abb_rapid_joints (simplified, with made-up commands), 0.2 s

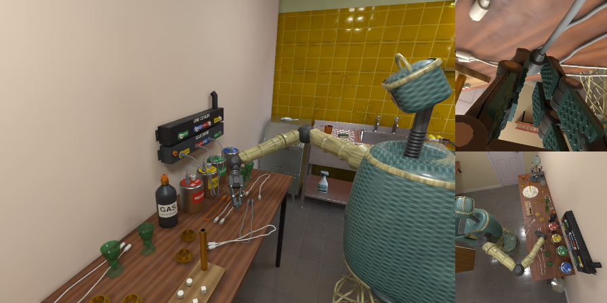R joints 94 45 72 96 -42 -66 -88, 702 -97 97, -37 59 -72, -85 -53 -1, 15. Torso joints 682. Base. Camera 256 916 804, 42 -84 -35, -89 -45 1
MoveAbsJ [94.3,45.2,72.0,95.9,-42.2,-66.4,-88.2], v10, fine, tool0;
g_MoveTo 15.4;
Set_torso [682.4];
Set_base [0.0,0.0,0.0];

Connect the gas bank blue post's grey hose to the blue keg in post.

MoveAbsJ [98.6,46.3,73.2,95.6,-44.2,-69.4,-88.0], v400, fine, tool0;
g_MoveTo 0.0;
Set_base [0.1,0.0,0.0];
